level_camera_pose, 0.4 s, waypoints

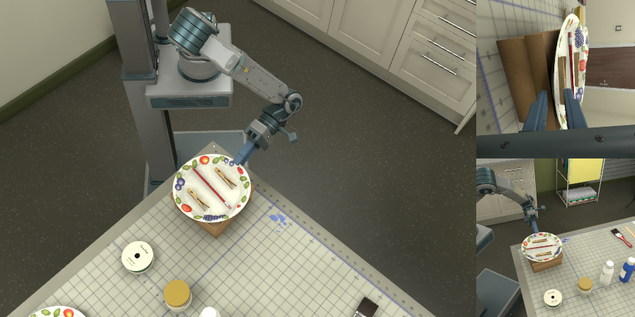R 10 1120 697, -62 38 -69, -26 -92 -28, 21. Camera 1223, 1 85 53, 100 -1 0
R503780424438538431474408472021

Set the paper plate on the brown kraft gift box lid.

R509775432438539431474408471051
